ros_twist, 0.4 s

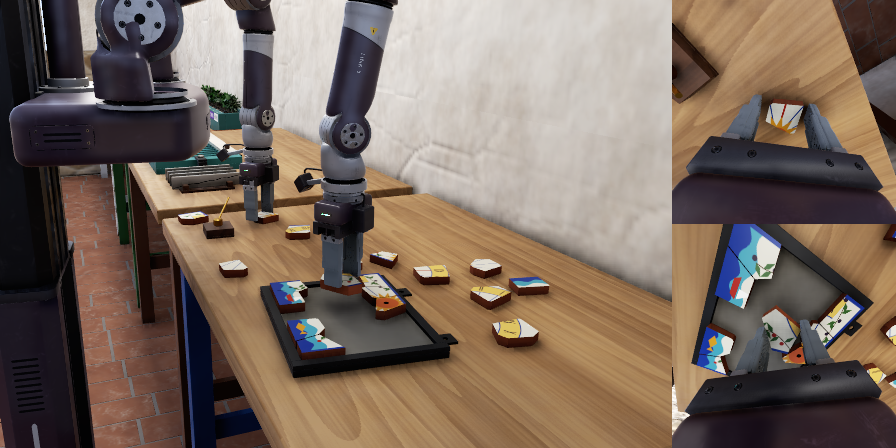R 339 -186 67, 0 1 -100, 74 67 1, 45. L 286 355 22, 0 0 -100, 63 78 0, 61. Base. Camera 84 -1089 431, 25 92 -29, 97 -26 1

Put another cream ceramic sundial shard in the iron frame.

right_twist: {linear: {x: -0.062, y: -0.240, z: -0.001}, angular: {x: 0.01, y: 0.00, z: -0.40}}
right_gripper: {position: 0.032}
left_twist: {linear: {x: 0.000, y: -0.001, z: 0.000}, angular: {x: 0.00, y: 0.00, z: 0.00}}
left_gripper: {position: 0.061}
cmd_vel: {linear: {x: 0.000, y: 0.000}, angular: {z: 0.000}}
